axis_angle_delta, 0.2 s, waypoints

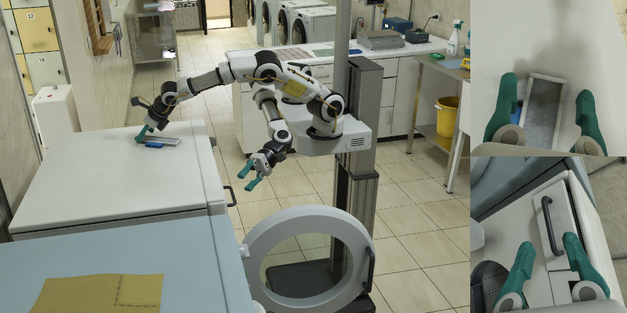R 392 430 1140, 73 61 -30, 38 0 92, 34. L 689 125 1200, 54 -30 -79, -48 -88 0, 72. Camera 571 1564 1798, -12 -89 -45, -99 16 -5

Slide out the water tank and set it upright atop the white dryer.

right position: 3.1 2.8 -1.3; rotation: -0.26 -0.33 0.91 0.5
left position: -0.8 0.7 4.2; rotation: -0.08 0.05 -1.00 0.8; gripper: 7.2
